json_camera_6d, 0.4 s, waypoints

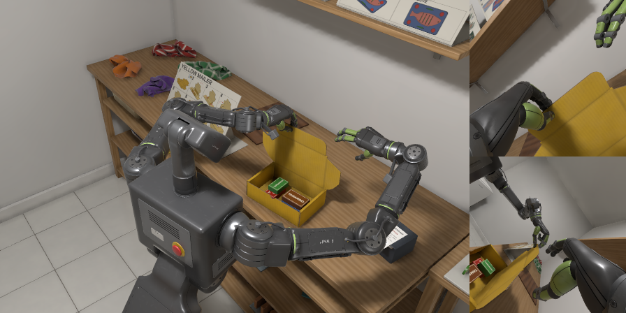R 375 -29 1476, -38 14 91, -70 -69 -19, 80, tips 15 -1 125, 24 94 126, 7 94 125, -10 40 66, -22 39 60. L 201 -102 1595, 45 43 78, -65 76 -5, 0, tips 16 -41 123, 23 -54 126, 6 -52 124, -10 -40 62, -21 -39 56. Base. Camera 2022, 0 -79 -61
{"right": {"position": [0.375, -0.029, 1.476], "rotation": [-0.599, 0.714, -0.363, -0.704, -0.686, -0.187], "gripper": 0.080, "thumb": [0.015, -0.001, 0.125], "index": [0.024, 0.094, 0.126], "middle": [0.007, 0.094, 0.125], "ring": [-0.010, 0.040, 0.066], "little": [-0.022, 0.039, 0.060]}, "left": {"position": [0.201, -0.102, 1.595], "rotation": [0.616, 0.486, -0.620, -0.648, 0.760, -0.048], "gripper": 0.000, "thumb": [0.016, -0.041, 0.123], "index": [0.023, -0.054, 0.126], "middle": [0.006, -0.052, 0.124], "ring": [-0.010, -0.040, 0.062], "little": [-0.021, -0.039, 0.056]}, "base": [0.000, 0.000, 0.000]}

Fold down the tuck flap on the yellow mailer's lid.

{"right": {"position": [0.369, -0.025, 1.481], "rotation": [-0.560, 0.744, -0.366, -0.723, -0.654, -0.222], "gripper": 0.080, "thumb": [0.015, -0.001, 0.125], "index": [0.024, 0.095, 0.126], "middle": [0.007, 0.094, 0.125], "ring": [-0.010, 0.040, 0.066], "little": [-0.022, 0.039, 0.060]}, "left": {"position": [0.176, -0.059, 1.595], "rotation": [0.613, 0.489, -0.620, -0.410, 0.868, 0.280], "gripper": 0.000, "thumb": [0.021, -0.077, 0.102], "index": [0.019, -0.032, 0.115], "middle": [0.005, -0.035, 0.114], "ring": [-0.010, -0.040, 0.058], "little": [-0.021, -0.040, 0.053]}, "base": [0.000, 0.000, 0.000]}
